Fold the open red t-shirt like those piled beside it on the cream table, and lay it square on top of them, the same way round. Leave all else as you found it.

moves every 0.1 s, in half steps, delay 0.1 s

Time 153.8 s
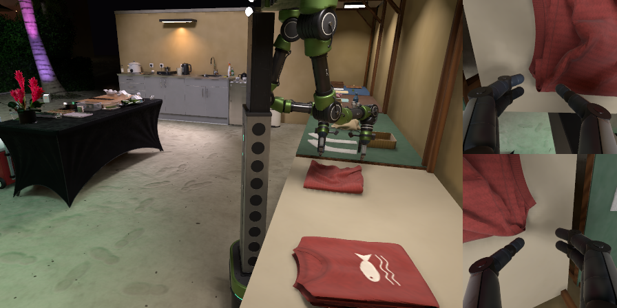C518 R679632654509595531528468590049t500466645i512533647m488533647e608563603 L627633668498600494471494405050t500534645i512467646m488467647e549563699

R534494476504500498500 L524498442
R534494476504500498500 L526500440
R534494476506500498500 L528500438500500500500
R534494476506500498500 L528502438502500500500
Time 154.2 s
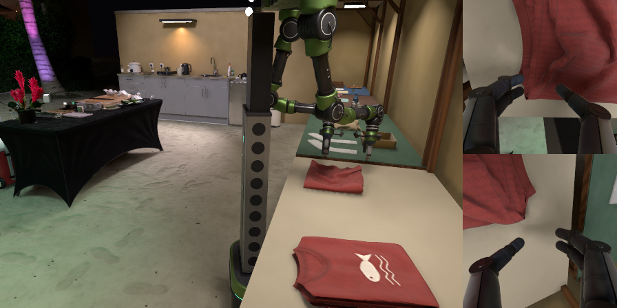C518 R685631650510594533528465590049t500466645i512533647m488533647e611562602 L631633659498600494471494405050t500534645i512467646m488467647e555565702

R534494476506500498500 L528504440504500498500
R534494476506500498500 L526506446
R534494478 L520510454504500498500
R532494478504500496500 L514516466504500498500
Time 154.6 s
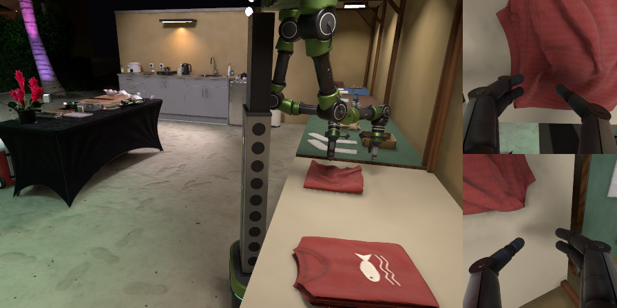C518 R690630647511593536527462589049t500466645i512533647m488533647e613562601 L636634650498600496471495404050t500534645i512467646m488467647e563567702

R528494480504500498500 L508522476506500498500
R522496484 L504522484506500498500
R516496488502500498500 L502522490506500498500
R510498494
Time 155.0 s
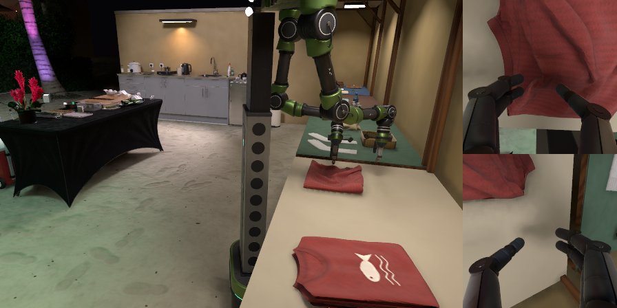C518 R695629644512592538527460588049t500466645i512533647m488533647e616561601 L638637646499600498471498404050t500534645i512467646m488467647e567567701

hold
hold
hold
hold
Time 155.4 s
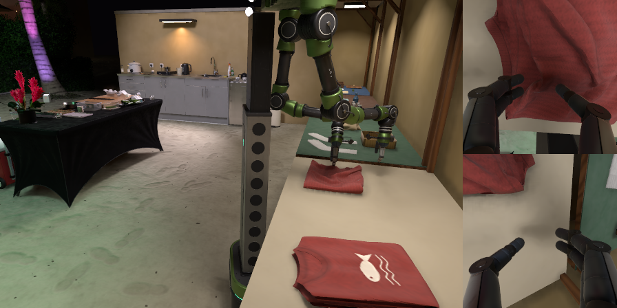C518 R697629643512591539527460588049t500466645i512533647m488533647e617561601 L638639645500600500471500404050t500534645i512467646m488467647e568567701

L498506500
L498512500
L498518500
L498522498
L498526498
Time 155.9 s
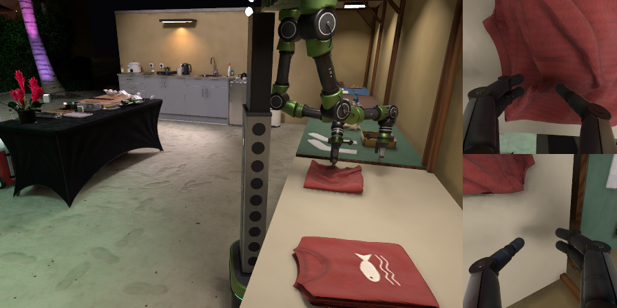C518 R697629643512591539527460588049t500466645i512533647m488533647e617561601 L638641645500600500471500404050t500534645i512467646m488467647e568568701

L498526498
L498524500
L498520500t500498500i500503500m500503500
L498514502t500496500
